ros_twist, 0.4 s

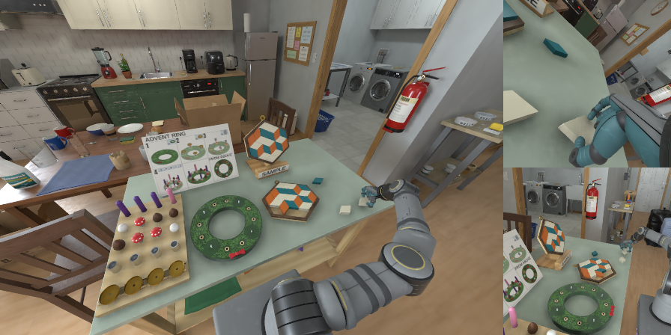R 294 -565 829, 1 0 -100, 88 -47 1, 21, tips 13 15 91, 14 61 92, 6 37 58. Base. Camera 18 124 1450, 72 -29 -63, -38 -93 0

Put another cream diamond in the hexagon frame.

twist: {linear: {x: 0.047, y: 0.208, z: 0.044}, angular: {x: 0.02, y: -0.01, z: -0.02}}
gripper: {position: 0.006}
thumb: {thumb_x: 0.000, thumb_y: 0.000, thumb_z: 0.000}
index: {index_x: 0.000, index_y: 0.000, index_z: 0.000}
middle: {middle_x: 0.000, middle_y: 0.000, middle_z: -0.004}
cmd_vel: {linear: {x: 0.000, y: 0.000}, angular: {z: 0.000}}
